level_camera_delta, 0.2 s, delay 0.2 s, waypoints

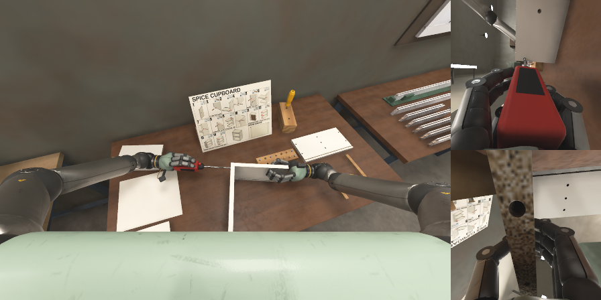R 200 660 316, -100 0 3, -3 0 -100, 9, tips 0 -14 144, 23 12 146, 0 13 146, -23 13 146. L -146 659 343, 100 3 -7, -3 100 0, 35, tips 0 26 145, 23 -26 146, 0 -27 145, -23 12 137. Base. Head 0 57. Camera 774, 0 84 54, 100 0 0

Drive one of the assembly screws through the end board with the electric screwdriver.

R495503500497501499491t500536476i500477488m500478490r500477489 L515499499500500500485t500464483i500527489m500529488r500500500 B500500500
